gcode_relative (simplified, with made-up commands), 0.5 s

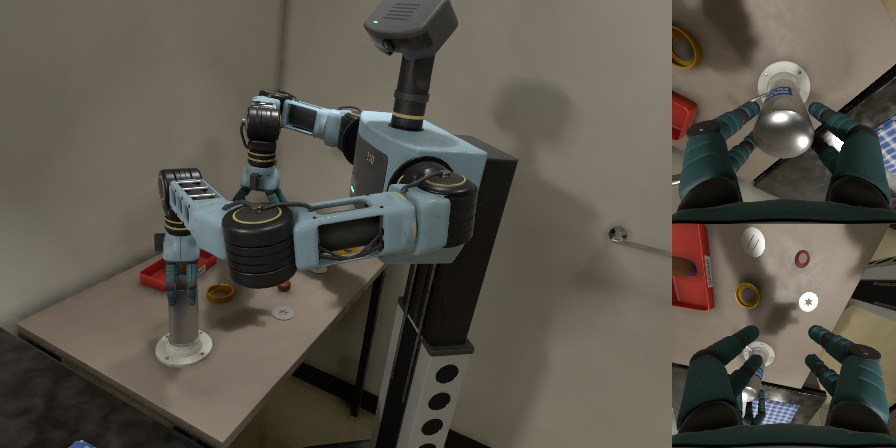R 312 -139 247, 0 0 -100, -93 38 0, 51, tips 19 -33 131, 19 33 131, -19 33 131, -19 -33 131. L 467 -5 151, 0 0 -100, -2 100 0, 50, tips 18 33 131, 19 -33 131, -19 -33 131, -19 33 131. Base. Camera 392 790 664, -25 -88 -40, -97 22 12

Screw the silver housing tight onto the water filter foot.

T1 G91 G1 X0.0 Y-0.3 Z0.0 A0.0 B0.0 C0.0 S51.0
T2 G91 G1 X0.3 Y0.2 Z-0.5 A0.1 B0.3 C-32.6 S24.2
T2 M100 (thumb) 0.2 -31.0 -12.3
T2 M100 (index) 0.0 45.0 -23.0
T2 M100 (middle) 0.0 45.6 -23.0
T2 M100 (ring) 0.0 -44.8 -23.0
